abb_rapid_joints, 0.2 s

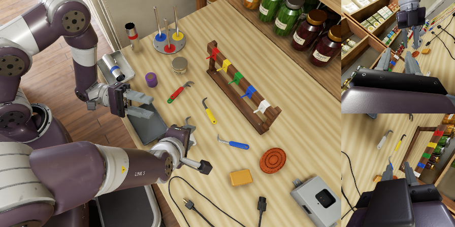R joints -13 17 21 119 -51 -21 -73, 478 -28 206, 51 40 -76, 46 62 64, 35. L joints 16 37 37 128 -65 -106 100, 400 85 247, 71 -70 10, -30 -42 -86, 40. Torso joints 779. Camera 398 -247 831, 8 44 -89, 92 -38 -10
T_ROB_R: MoveAbsJ [-13.1,16.8,20.7,118.6,-51.0,-21.1,-72.6], vmax, fine, tool0;
T_ROB_R: g_MoveTo 34.9;
T_ROB_L: MoveAbsJ [16.1,37.3,36.7,128.0,-64.8,-106.0,100.3], vmax, fine, tool0;
T_ROB_L: g_MoveTo 39.9;
Set_torso [779.4];

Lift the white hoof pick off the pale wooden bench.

T_ROB_R: MoveAbsJ [-13.7,29.9,6.6,119.0,-71.8,-18.6,-36.3], vmax, fine, tool0;
T_ROB_L: MoveAbsJ [9.6,35.9,34.4,124.4,-63.7,-106.1,97.5], vmax, fine, tool0;
